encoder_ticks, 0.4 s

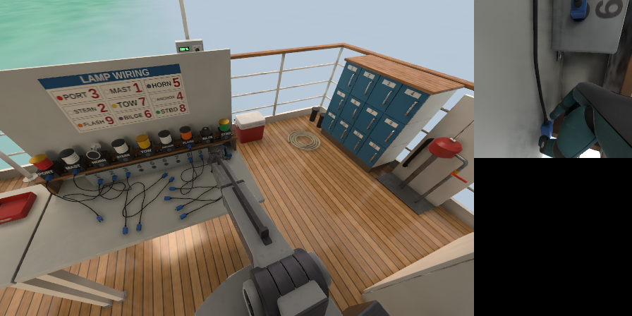R joints 5 73 185 -60 -33 10, 812 -180 17, 10 -76 -64, 99 13 0, 14, tips 15 24 122, 15 71 123, 7 36 86, -8 31 78, -18 32 71. Torso joints 674. Base. Camera 28 135 836, 64 -31 -71, -44 -90 0
2101,2876,185,1367,1671,2164,14,15,24,122,15,71,123,7,36,86,-8,31,78,-18,32,71,674,0,0,2048

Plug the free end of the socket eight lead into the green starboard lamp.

2102,2872,186,1364,1675,2169,12,15,26,122,15,66,123,7,37,86,-8,31,78,-18,32,71,674,0,0,2048
